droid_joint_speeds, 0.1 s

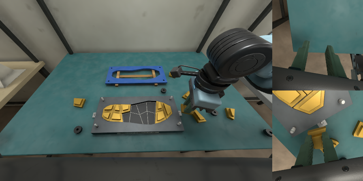R joints 133 50 -88 133 103 -94 9, 371 -190 87, -1 -2 -100, 96 -28 0, 18. L joints 120 98 -66 128 104 -108 22, 317 456 126, -1 1 -100, -17 -99 0, 32. Torso joints 344. Base. Head 0 52. Camera 210 0 387, 62 0 -78, 0 -100 0

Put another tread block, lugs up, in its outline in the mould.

[0.05, -0.99, -0.03, -0.30, 0.00, 0.17, 2.07, 0.93, 0.00, 0.01, 0.00, 0.00, 0.00, 0.00, -0.01, 0.71, 0.000, 0.000, 0.000, 0.00, 0.00, 0.00]
